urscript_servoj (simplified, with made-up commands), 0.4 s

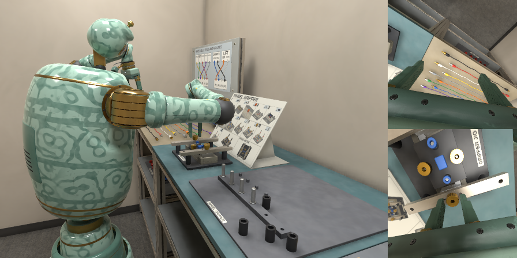R joints 94 15 -77 90 -142 127 145, 507 -32 93, 0 -1 -100, -89 45 -1, 31. L joints 155 70 -107 128 157 -122 101, 379 299 273, 21 0 -98, -1 100 0, 110. Torso joints 254. Base. Camera -214 -864 388, 63 74 -24, 76 -65 0
right: servoj([1.6407, 0.2599, -1.3408, 1.5714, -2.4858, 2.2115, 2.5381])
right: rq_move(182)
left: servoj([2.7048, 1.2145, -1.8702, 2.2284, 2.7417, -2.1373, 1.7548])
left: rq_move(0)
set_torso([0.254])
set_base([0.000, 0.000, 0.0000])

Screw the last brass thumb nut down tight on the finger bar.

right: servoj([1.7034, 0.2718, -1.4234, 1.5696, -2.3556, 2.1060, 2.0342])
set_base([0.000, 0.000, 0.0002])
